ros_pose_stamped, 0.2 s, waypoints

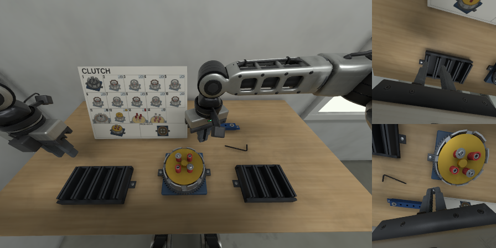R 373 -56 975, 2 0 -100, -38 93 -1, 8. L 310 360 982, 0 0 -100, 0 -100 0, 30. Base. Head 0 47. Camera 120 0 1313, 68 0 -73, 0 -100 0
right_pose: {position: {x: 0.3733, y: -0.0558, z: 0.9751}, orientation: {x: -0.191, y: 0.982, z: -0.002, w: 0.007}}
right_gripper: {position: 0.0084}
left_pose: {position: {x: 0.3099, y: 0.3600, z: 0.9825}, orientation: {x: -1.000, y: 0.001, z: 0.002, w: 0.001}}
left_gripper: {position: 0.0302}
base: {forward: 0.0000, left: 0.0000, turn_left: 0.000}
head: {pan: 0.002, tilt: 0.820}

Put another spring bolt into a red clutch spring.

right_pose: {position: {x: 0.3313, y: -0.0169, z: 0.9911}, orientation: {x: -0.395, y: 0.919, z: 0.000, w: 0.003}}
right_gripper: {position: 0.0002}
left_pose: {position: {x: 0.3100, y: 0.3600, z: 0.9820}, orientation: {x: -1.000, y: 0.001, z: 0.002, w: 0.001}}
